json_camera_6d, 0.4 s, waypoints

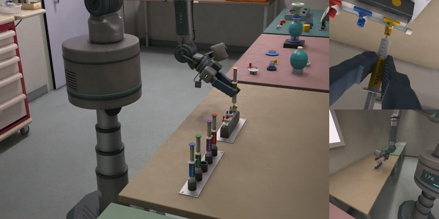R 274 -70 1623, 78 63 -4, 35 -38 85, 15. Base. Camera 720, -3 -92 -39
{"arm": {"position": [0.274, -0.070, 1.623], "rotation": [-0.520, 0.679, 0.518, 0.353, -0.381, 0.854], "gripper": 0.015}, "base": [0.000, 0.000, 0.000]}

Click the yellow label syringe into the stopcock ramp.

{"arm": {"position": [0.275, -0.060, 1.628], "rotation": [-0.519, 0.679, 0.519, 0.353, -0.383, 0.854], "gripper": 0.009}, "base": [0.000, 0.000, 0.000]}
